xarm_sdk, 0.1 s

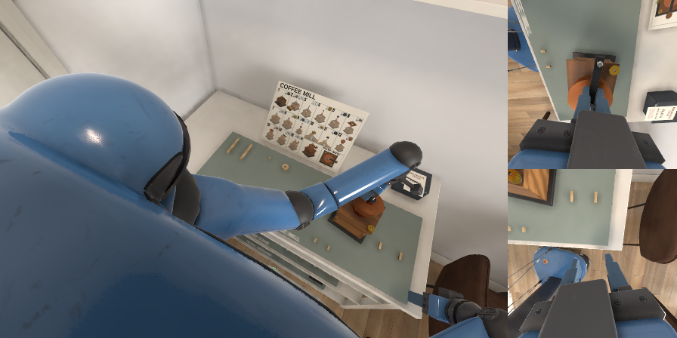R 415 -292 173, 23 11 -97, 43 -90 0, 47. L 589 -17 209, 0 0 -100, 100 -7 0, 13. Base. Camera 82 47 882, 40 37 -84, 67 -74 0
right.set_servo_cartesian([415.4, -292.0, 172.8, -179.7, -15.0, 25.2])
right.set_gripper_position(422)
left.set_servo_cartesian([588.7, -16.6, 208.9, -179.8, 0.1, 85.9])
left.set_gripper_position(117)
base.move(0.0, 0.0, 0.0)

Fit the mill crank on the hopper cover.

left.set_servo_cartesian([585.4, -15.8, 208.6, -179.8, 0.1, 92.4])
left.set_gripper_position(55)
base.move(-0.1, -0.1, 0.0)
